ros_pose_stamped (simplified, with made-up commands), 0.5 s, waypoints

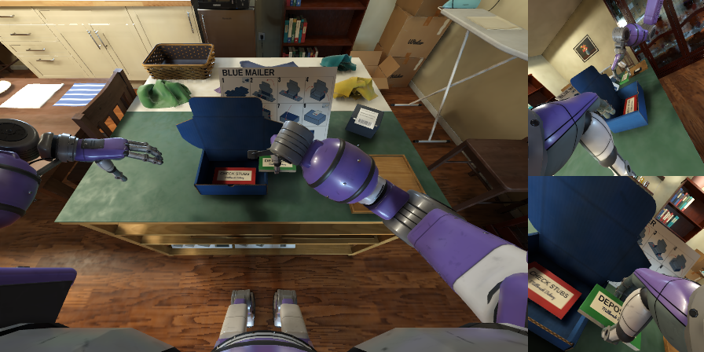R 451 -41 119, -1 0 -100, 100 0 -1, 52, tips 16 12 125, 21 79 125, 4 79 125, -13 79 121. L 397 361 154, 10 -24 -97, -36 90 -26, 96, tips 15 13 123, 21 -106 124, 4 -107 125, -12 -107 121. Base. Head 0 57. Camera 101 0 578, 54 0 -84, 0 -100 0
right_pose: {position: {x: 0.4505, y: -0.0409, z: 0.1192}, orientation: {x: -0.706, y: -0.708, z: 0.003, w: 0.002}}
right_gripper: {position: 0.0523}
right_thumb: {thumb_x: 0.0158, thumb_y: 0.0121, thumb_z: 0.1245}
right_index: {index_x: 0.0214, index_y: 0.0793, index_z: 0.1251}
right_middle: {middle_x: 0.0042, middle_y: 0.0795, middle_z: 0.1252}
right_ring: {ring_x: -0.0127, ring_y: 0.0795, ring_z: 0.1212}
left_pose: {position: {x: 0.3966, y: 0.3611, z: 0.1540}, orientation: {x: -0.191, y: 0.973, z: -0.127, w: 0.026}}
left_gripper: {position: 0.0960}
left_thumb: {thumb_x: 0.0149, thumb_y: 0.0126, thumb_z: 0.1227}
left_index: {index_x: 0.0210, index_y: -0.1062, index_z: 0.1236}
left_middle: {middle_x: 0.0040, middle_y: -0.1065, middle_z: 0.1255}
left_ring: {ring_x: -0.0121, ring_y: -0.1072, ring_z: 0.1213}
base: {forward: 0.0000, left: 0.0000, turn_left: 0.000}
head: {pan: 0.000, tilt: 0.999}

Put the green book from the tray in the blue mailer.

right_pose: {position: {x: 0.4556, y: 0.0841, z: 0.1092}, orientation: {x: -0.720, y: -0.694, z: -0.002, w: 0.002}}
right_gripper: {position: 0.0373}
right_thumb: {thumb_x: 0.0148, thumb_y: 0.0391, thumb_z: 0.1195}
right_index: {index_x: 0.0210, index_y: 0.0641, index_z: 0.1225}
right_middle: {middle_x: 0.0045, middle_y: 0.0701, middle_z: 0.1232}
right_ring: {ring_x: -0.0117, ring_y: 0.0755, ring_z: 0.1212}
left_pose: {position: {x: 0.3965, y: 0.3622, z: 0.1549}, orientation: {x: -0.191, y: 0.973, z: -0.128, w: 0.026}}
left_gripper: {position: 0.0951}
left_thumb: {thumb_x: 0.0150, thumb_y: 0.0121, thumb_z: 0.1230}
left_middle: {middle_x: 0.0044, middle_y: -0.1071, middle_z: 0.1254}
left_ring: {ring_x: -0.0121, ring_y: -0.1073, ring_z: 0.1213}
base: {forward: 0.0000, left: 0.0001, turn_left: 0.000}
